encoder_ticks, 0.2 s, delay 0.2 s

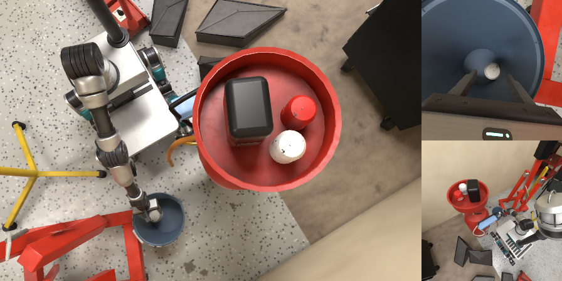R joints 20 118 -2 36 5 7 -9, 559 -201 198, 30 -12 -95, -26 -96 3, 86. Torso joints 25. Camera 624 166 1963, -14 7 -99, 51 86 -1
2272,3390,2030,2461,2107,2127,1948,86,25

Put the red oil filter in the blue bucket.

2280,3386,2051,2467,2015,2124,2017,86,42
